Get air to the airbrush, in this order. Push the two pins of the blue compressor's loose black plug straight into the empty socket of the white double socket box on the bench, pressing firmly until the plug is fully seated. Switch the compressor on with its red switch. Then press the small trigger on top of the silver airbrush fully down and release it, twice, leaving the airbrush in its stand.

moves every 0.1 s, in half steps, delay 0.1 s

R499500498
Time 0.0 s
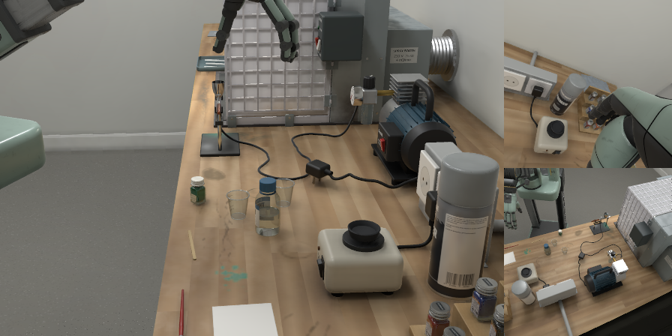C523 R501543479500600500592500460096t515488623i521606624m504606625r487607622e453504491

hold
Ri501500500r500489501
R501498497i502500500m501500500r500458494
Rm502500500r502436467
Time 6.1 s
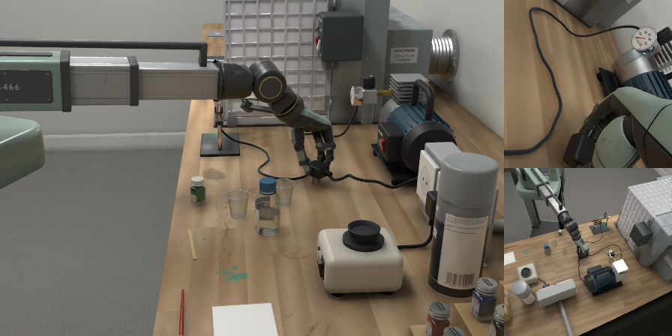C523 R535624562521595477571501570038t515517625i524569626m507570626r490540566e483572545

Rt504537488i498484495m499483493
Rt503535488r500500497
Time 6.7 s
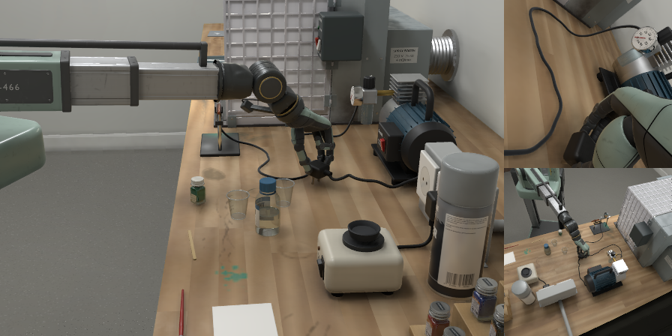C523 R535624562521595477571501570034t516521624i524569625m507569626r490540561e483572545

R499492498501502502500r500501497
R501484497503506503500
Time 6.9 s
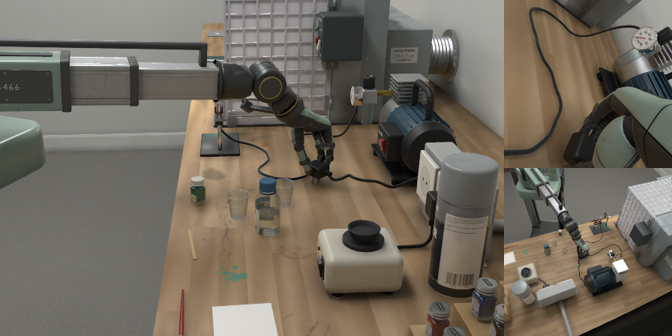C523 R535624562521595477571501570034t516521624i524569625m507569626r490540560e483572545

R501470497506510504500
R502460495510516503500r500501498
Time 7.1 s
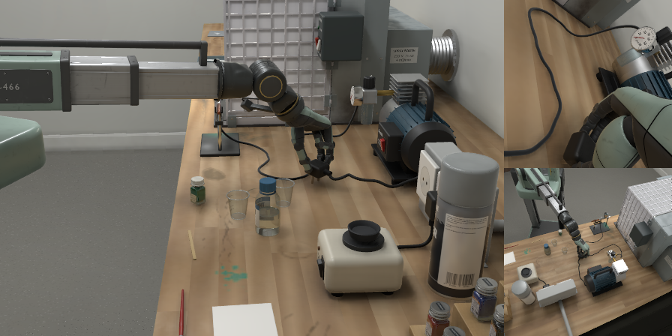C523 R535623562520595478572501569034t516521624i524569625m507569626r490541558e483571545

R507454491514522504500
R512454485520528502500
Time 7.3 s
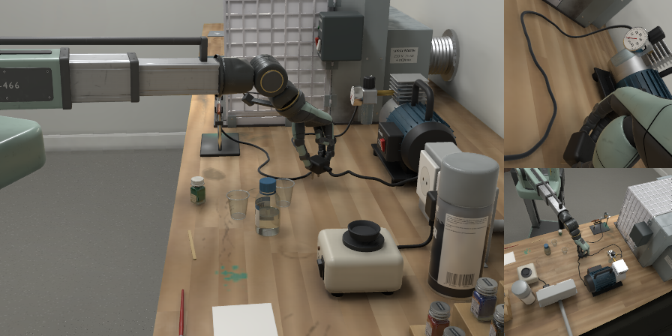C523 R535620562518596479575500567034t516521624i524569625m507569626r490542557e483569545

R516458480525532498500
R519464474526534495500
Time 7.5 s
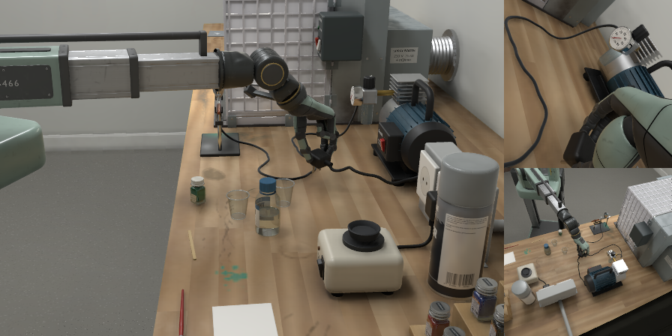C523 R536616561516597483580497561034t516521624i524569625m507569626r490542556e484566544

R519472470528534495500
R520478467529536492500
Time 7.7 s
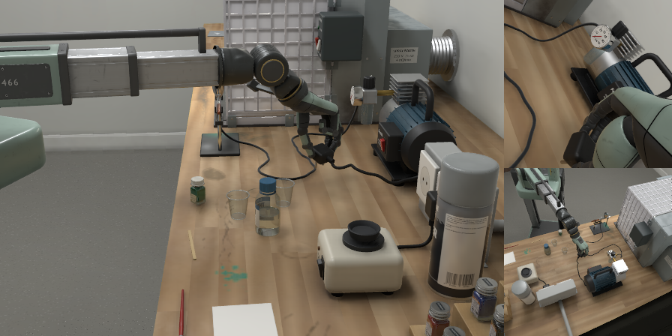C523 R538613560516598489585492552034t516521624i524569625m507569626r490542556e483564542

R520484466531536491500
R517488464530536489500
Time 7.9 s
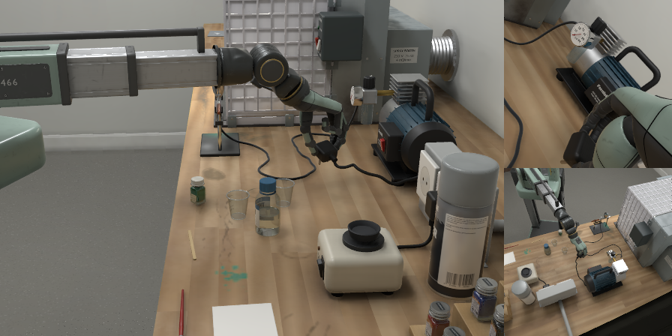C523 R539611557517598495590487542034t516521624i524569625m507569626r490542556e483564539

R517494462530536489500
R516498461528536490500
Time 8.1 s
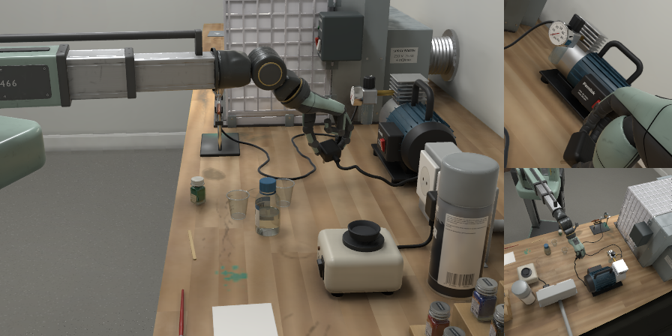C523 R541610555519598503593481530034t516521624i524569625m507569626r490542556e482565537

R514500461528536490500
R514500461528536490500
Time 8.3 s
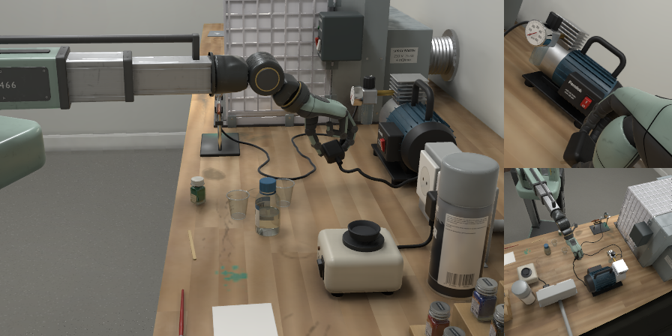C523 R543610552523597509595476518034t516521624i524569625m507569626r490542556e481567534

R513502459530536489500
R513504459530536489500
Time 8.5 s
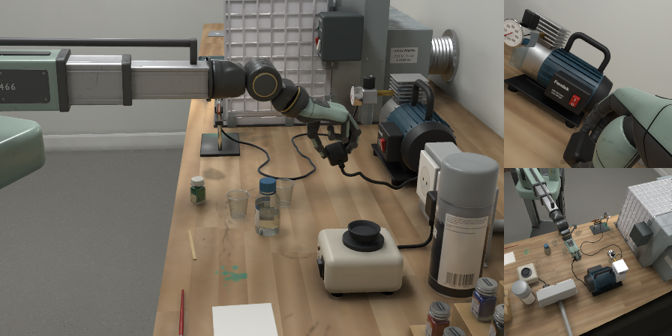C523 R544610549527595514596472506034t516521624i524569625m507569626r490542556e480568532

R513504459530534489500
R512504462528534490500
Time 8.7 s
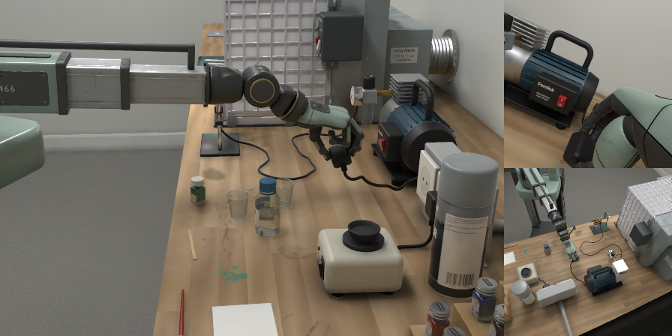C523 R546610546532593520595469493034t516521624i524569625m507569626r490542556e479571530

R512504462528536490500
R512506462528536490500
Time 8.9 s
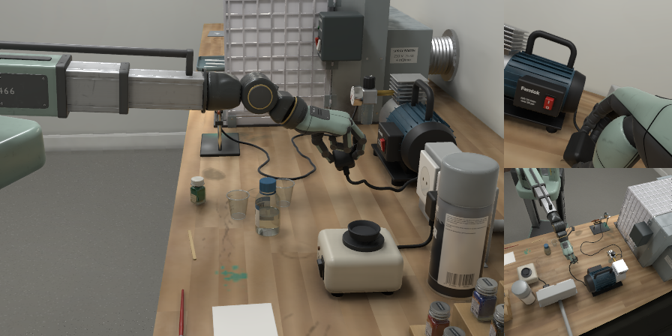C523 R547611542538589526592467478034t515521624i524569625m507569626r490542556e477574528

R512504462530536489500
R513502459530536489500
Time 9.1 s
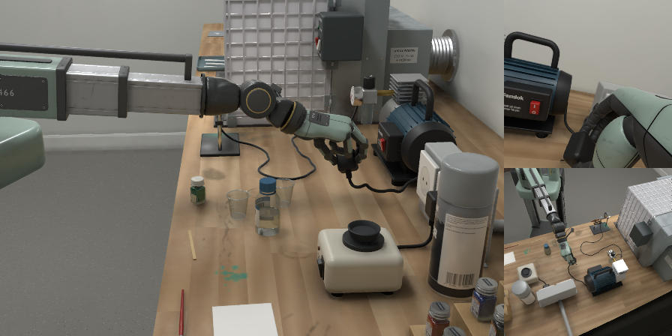C523 R548611540542586528589467468034t515521624i524569625m507569626r490542556e477575528

R512502462530536489500
R512504462530536489500
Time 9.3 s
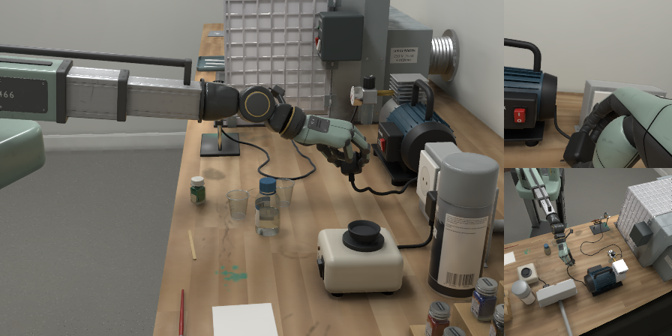C523 R549611537548582531584468456034t515521624i524569625m507569626r490542556e476577527

R513504464530536489500
R515502463530538489500
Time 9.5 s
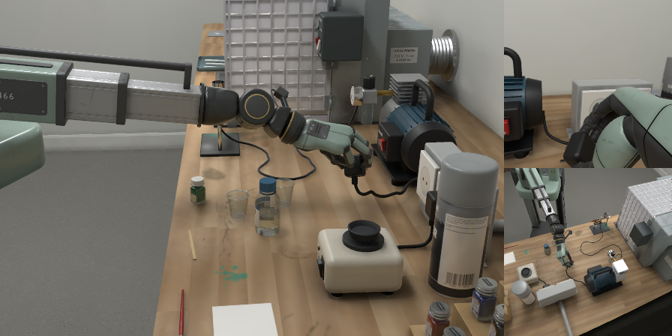C523 R551612533555577533576470443034t515521624i524569625m507569626r490542556e476580526

R515502463528538490500
R515502465528538490500
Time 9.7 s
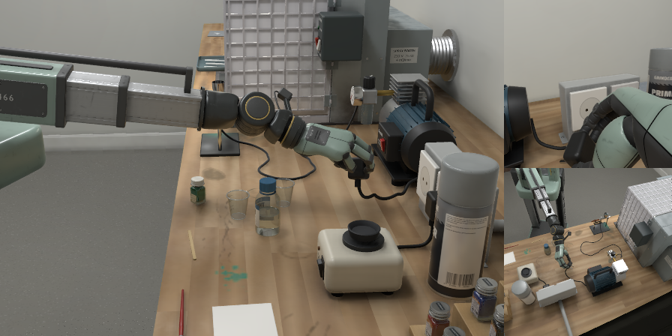C523 R552612531559573533571472435034t515521624i524569625m507569626r490542556e476581526

R515502465530536488500
R516500467530536488500
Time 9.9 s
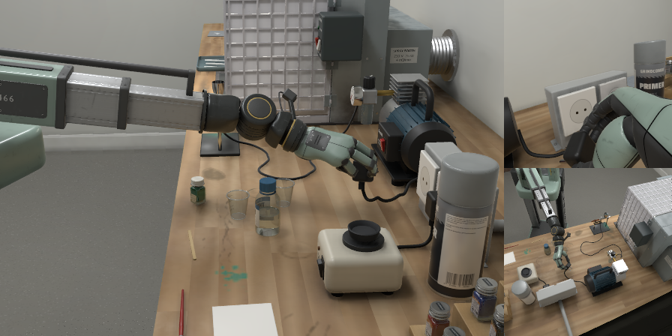C523 R554612528565569532562476425034t515521624i524569625m507569626r490542556e477582527

R519500468530538488500t504534489m499481492r500501499
R519500470528538488500
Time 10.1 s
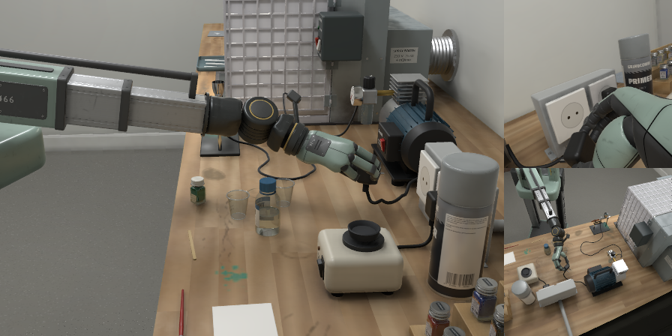C523 R555612525571563531553481417034t515521624i524569625m507569626r490542556e478584527

R522502471528538488500
R524502471525538487500
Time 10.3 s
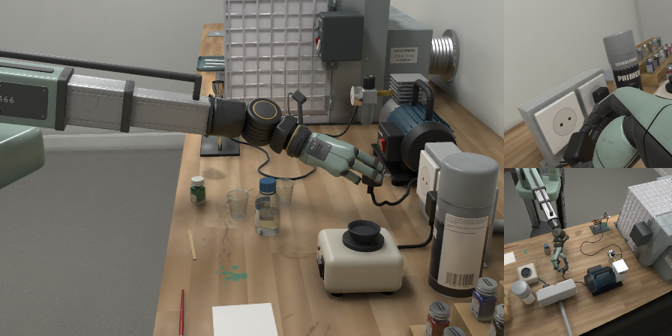C523 R557612522578557527540488409034t516520624i524569625m507569626r490543555e481585529

R527502474522538484500
R528502478519538483500
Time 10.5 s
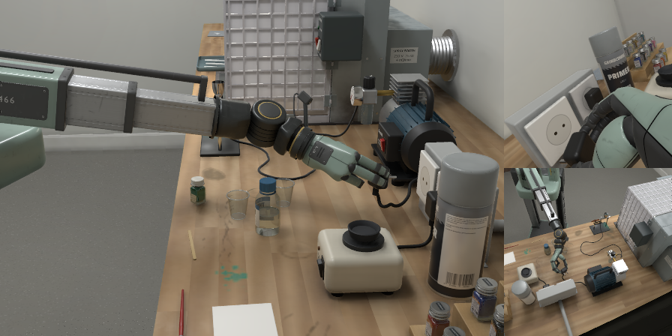C523 R559612520581553524532493406034t516520624i524569625m507569626r490543555e483586530

R530504483514536480500
R530504488509532482500
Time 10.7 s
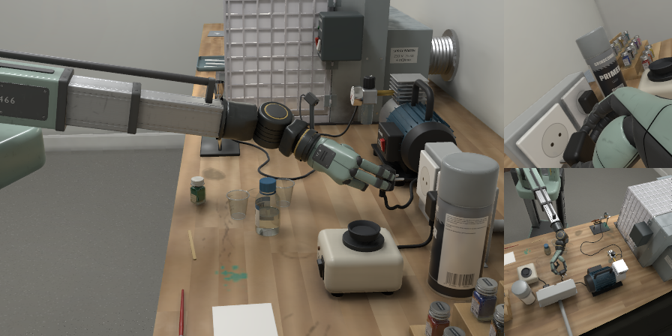C523 R562612518586548517521497402034t516520624i524569625m507569626r490543555e486587532

R525504491504524486500
R517502494503516490500
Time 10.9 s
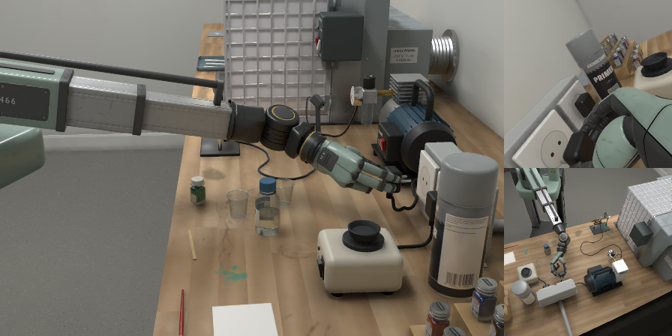C523 R564613517590542510511499401034t516520624i524569625m507569626r490543555e490590534

R509500497
R503498497501504497500
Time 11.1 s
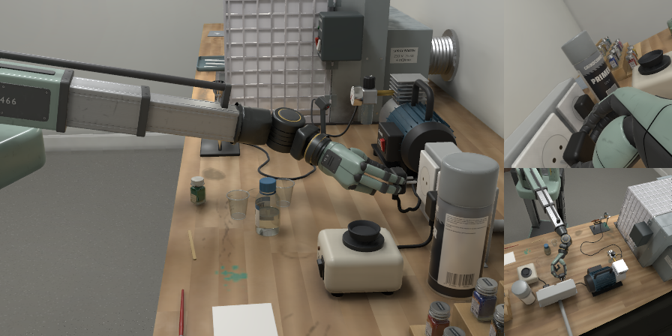C523 R566613516592539505506500400034t516520624i524569625m507569626r490543555e492591536

hold
hold
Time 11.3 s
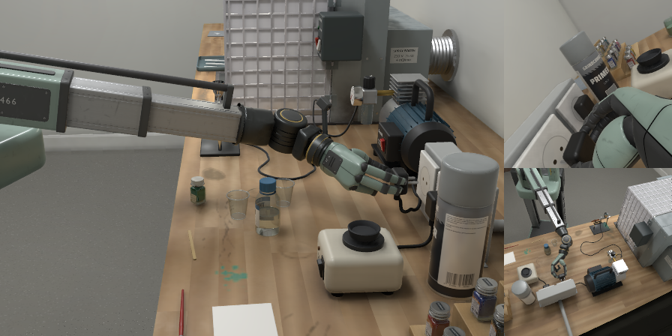C523 R567613516592538504504500400034t516520624i524569625m507569626r490543555e493592537

hold
R503498497
R508498497
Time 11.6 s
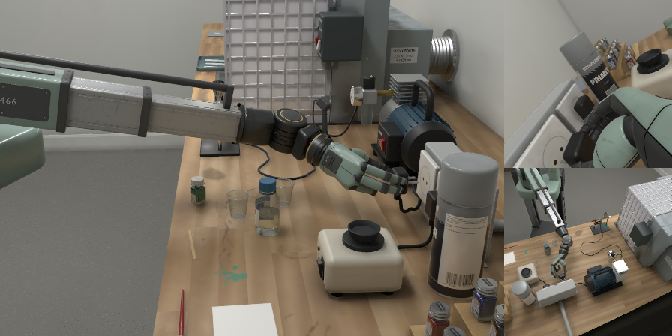C523 R567613516592538504504500400034t516520624i524569625m507569626r490543555e493592537

R509498497
R512500498
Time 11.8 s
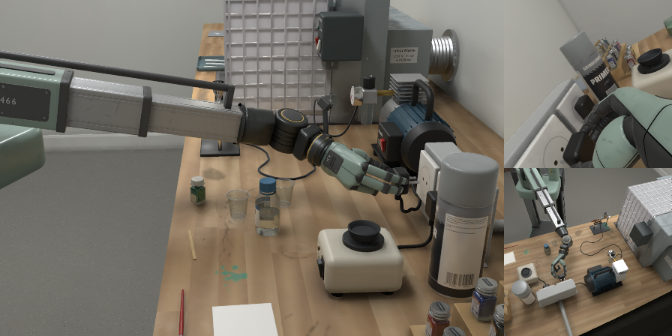C523 R567613516592538504504500400034t516520624i524569625m507569626r490543555e494591537

R512500498
R514500497
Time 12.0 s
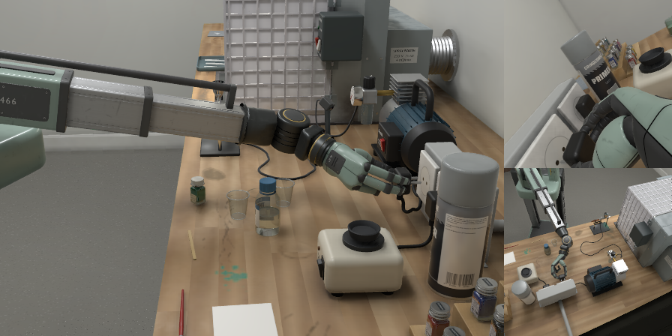C523 R568613516592538504504500400034t516520624i524569625m507569626r490543555e495592537

R512498498
R512498498
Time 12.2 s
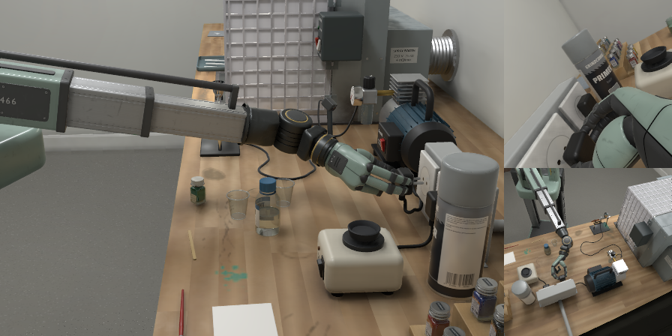C523 R570613516592538504504500400034t516520624i524569625m507569626r490543555e496592537

R512498498
R512498498
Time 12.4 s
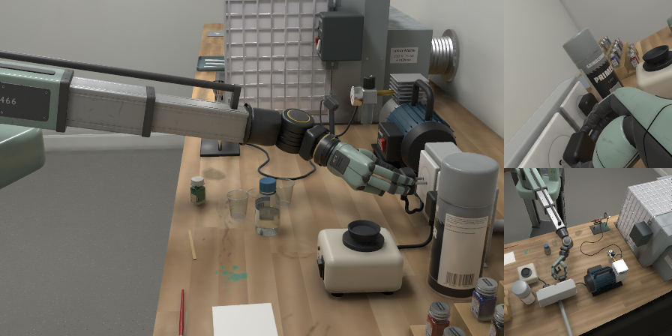C523 R570613516592538504504500400034t516520624i524569625m507569626r490543555e497592537

R510498499
R506498498502500499500
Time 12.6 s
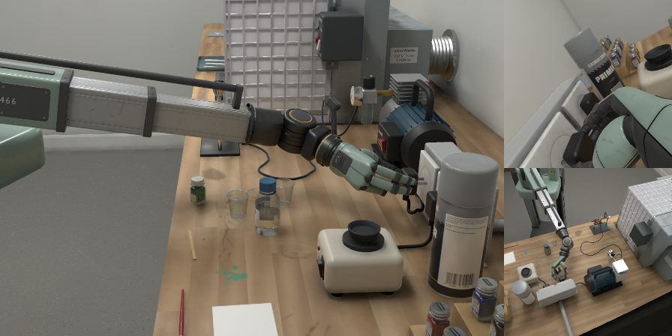C523 R571613516592538504504500400034t516520624i524569625m507569626r490543555e498592537

R504498499
hold
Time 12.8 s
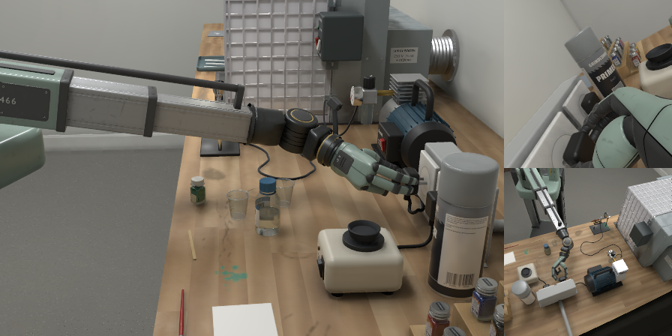C523 R572613516592538504504501400034t516520624i524569625m507569626r490543555e498592537

hold
R506498498
R510498499
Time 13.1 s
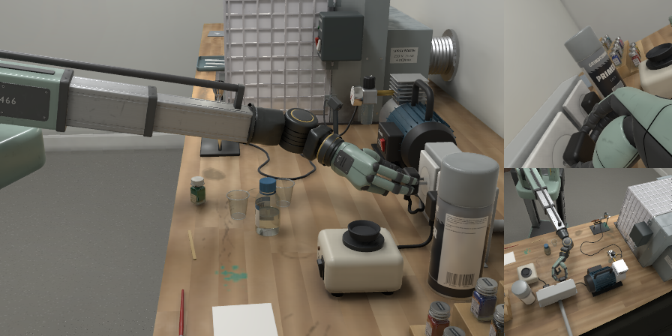C523 R572613516592538504504501400034t516520624i524569625m507569626r490543555e498592537

R515498499
R519500500
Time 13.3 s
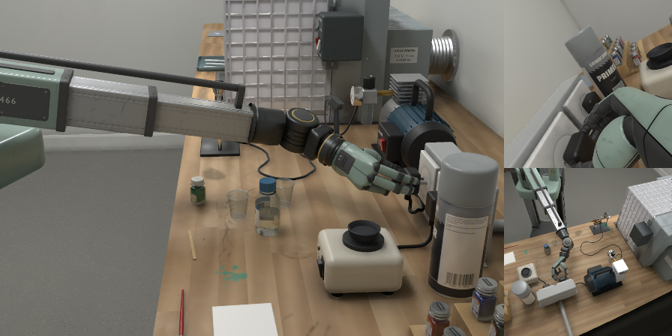C523 R573613516592538504504501400034t516520624i524569625m507569625r490543555e499592537

R523500500
R525500500
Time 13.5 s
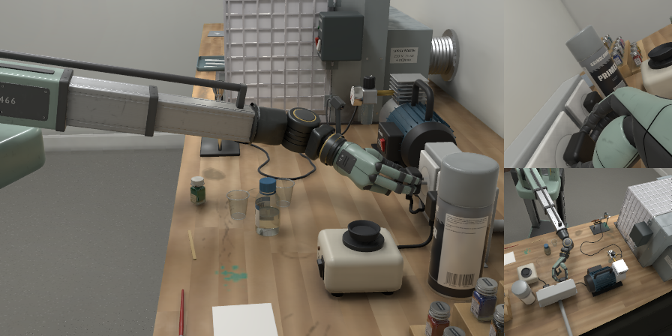C523 R574613516592538504504501400033t516520624i524569625m507569625r490543555e500592537

R525500500
R527500499
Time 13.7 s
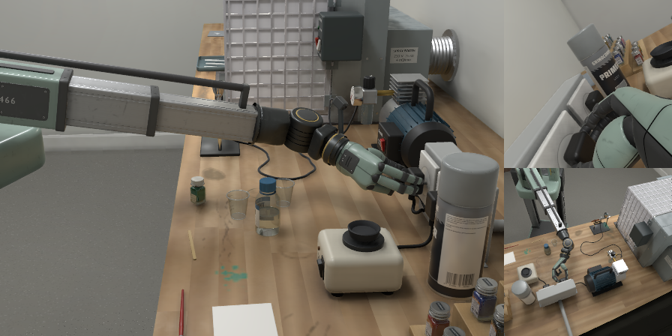C523 R575613516592538504504501400033t515520624i524569625m506569625r490543555e501592537

R532500500t503535488m499482493
R532500501
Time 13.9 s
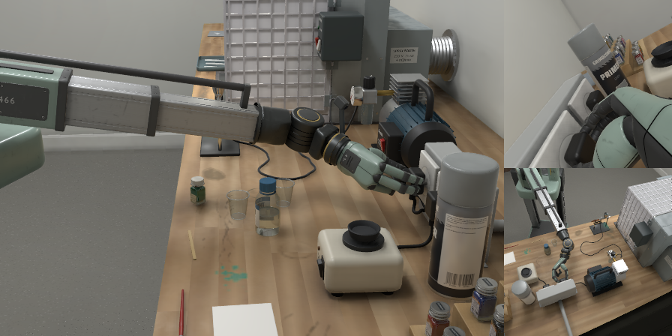C523 R575613516592538504504501400033t514520624i523568625m506568625r490543555e502592537

hold
R526502502
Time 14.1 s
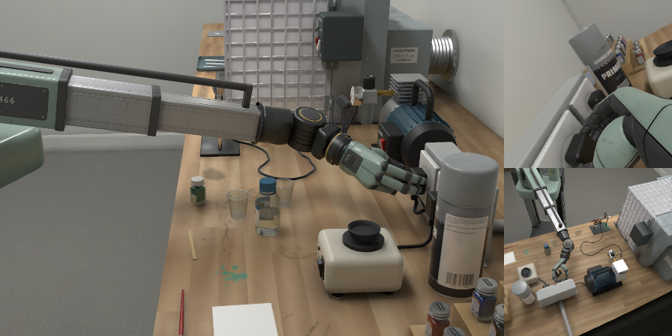C523 R576612516592538504504501400033t514520624i523568625m505568625r490543555e503591537

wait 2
R519502500t502519496i499492498m500491497
R515502501t501500500i500500501m500499500
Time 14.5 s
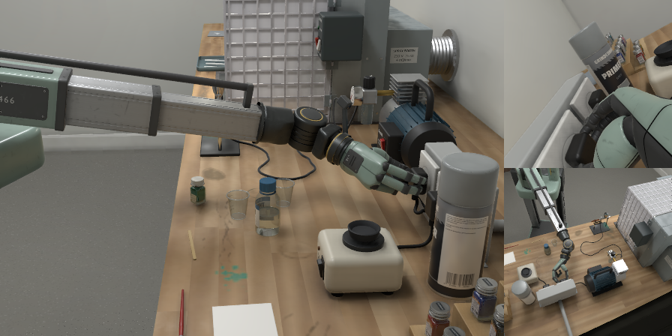C523 R576612516592538504504502400033t513520624i523568625m505568625r490543555e503591537

R511502500t500499500i500501500m500501500
R508502499
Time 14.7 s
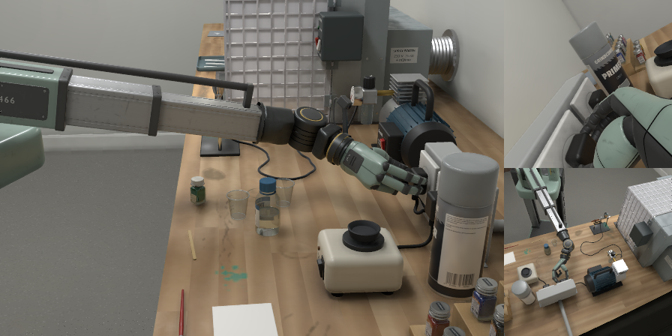C523 R577612516592538504504501400036t513518624i523569625m505569625r490543555e503591537

R500502500t501500500i500500499
R494502500t501500500i500501500m500501500
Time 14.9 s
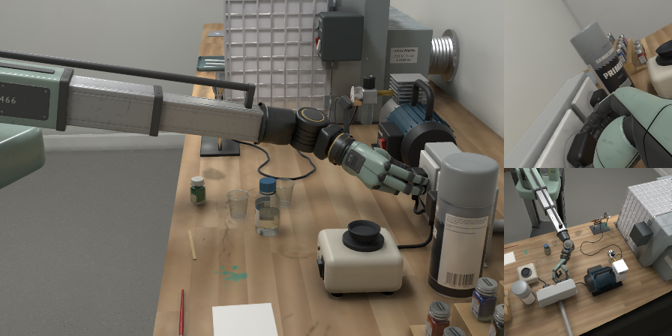C523 R577613516593538504504501400038t513517624i523570625m505570625r490543555e504592537

R487502500t500496500i500505500m500505500r500500501
R480500498t501493500i500510500m500510500r500498505
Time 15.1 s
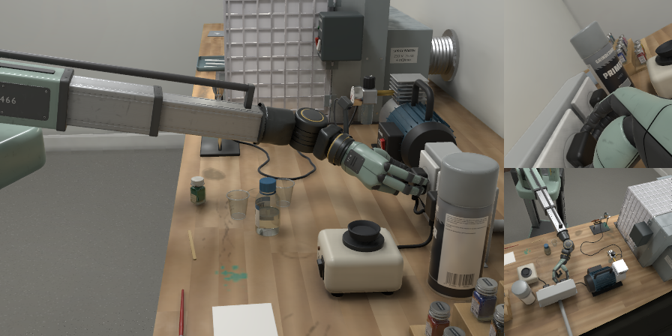C523 R577613516592538504504501400040t514517624i523572625m505572625r490543555e503592537

R466498505501500502500t501496500i500510500m501510500r500499505
R453496516i500505500m501505500r500499505
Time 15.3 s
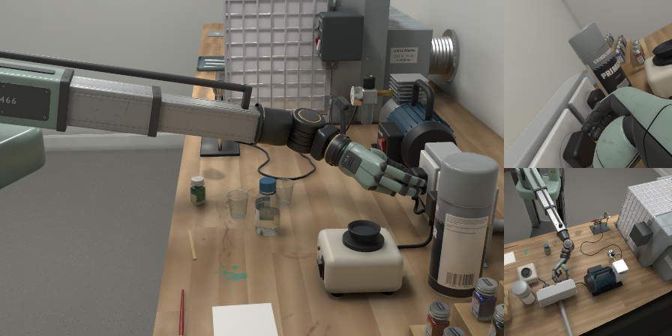C523 R574613516592538504504501400052t514512624i523579625m506579625r490542559e501592537

R445496542499500504500t501501500r500499505
R443496568498500507500r500499505
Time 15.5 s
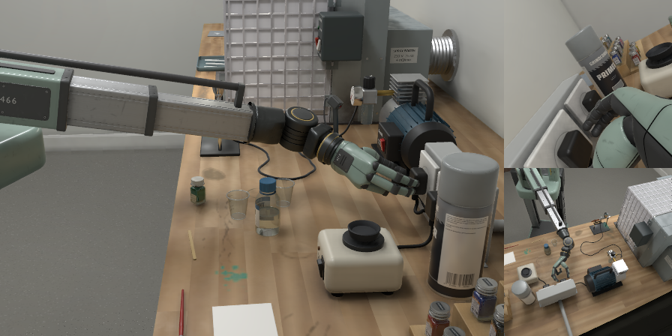C523 R571613518592538504504501400053t515513624i523580625m506581625r490542561e499591538

R453494595500500511500r500499504
R464494614498500513500
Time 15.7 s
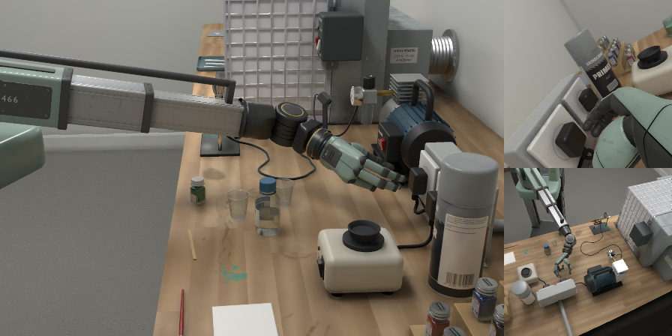C523 R566613524591540504504501400052t515513624i523580625m506580625r490541564e494591542

R478492626498500513500
R489494633498500513500
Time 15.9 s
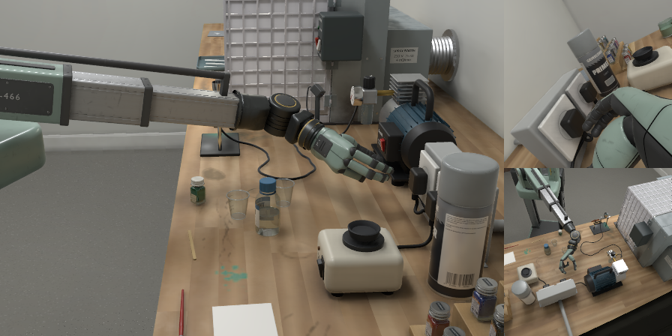C523 R563612534590544504504500400052t515513624i523580625m506580625r490540565e491589550

R495494631500500513500
R497494624500500513500
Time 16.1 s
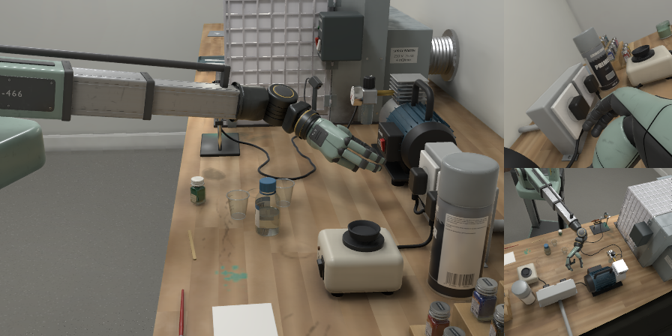C523 R562612546588547503504500400052t515513624i523580625m506580625r490540566e491587560

R496494599500500511500
R496496569499500509500
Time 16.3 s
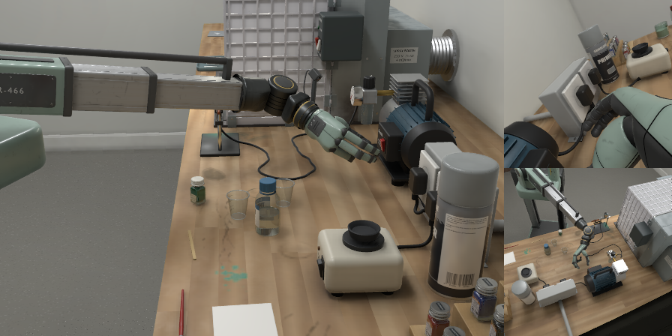C523 R562612557586551503504500400052t515513624i523580625m506580625r490540566e492585570

R499496534
hold
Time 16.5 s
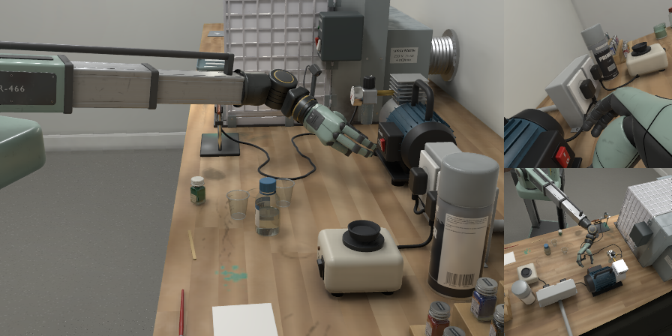C523 R561612562585553503503500400052t515513624i523580625m506580625r490540566e493584577

hold
R499498498
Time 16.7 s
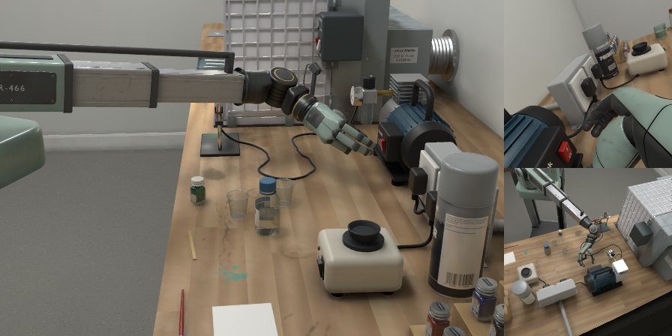C523 R561612564585553503504500400052t515513624i523580625m506580625r490540566e493584578

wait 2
Rt515508501i501511500m500504501r500500502
Rt542530493i502530496m500520502r500499516
Rt553552477i503552481m499543497r497525548
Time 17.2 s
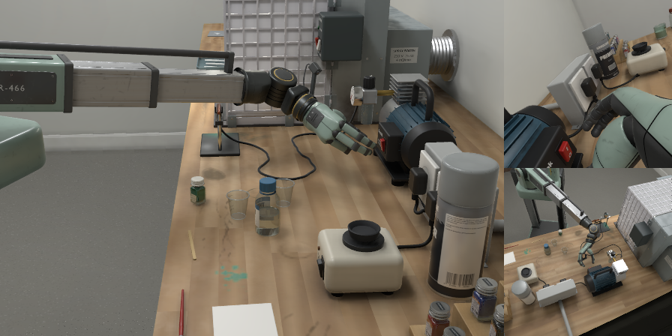C523 R561612564585553503504500400052t523517625i524586625m506582626r490540567e493584579

Rt538567460i502547476m498561482r494576548
Rt505565454i501530481m498547480r493598519
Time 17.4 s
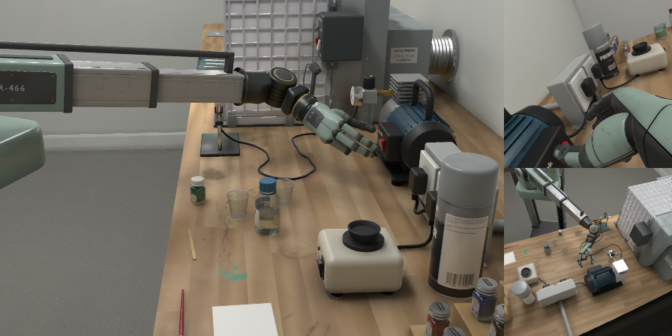C523 R561612564585553503504500400052t554538619i525609621m506600627r490540585e493584579

Rt486544468i500512490m499526484r495583484
Ri500505495m500510491r499531485
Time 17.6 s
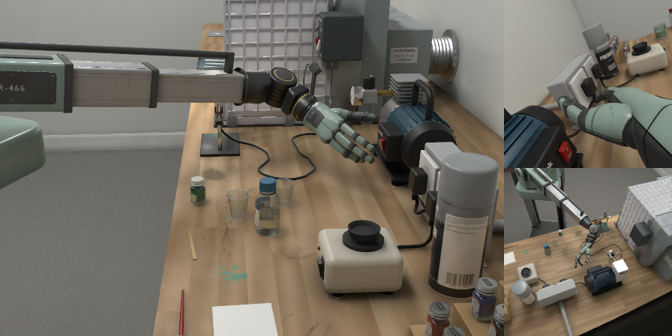C523 R561612564585553503504500400042t573581589i526636604m505641614r484605621e493584578

Rt492504499i497492507m499498502r500507494
Rt497487509i491464523m499463518r501480512
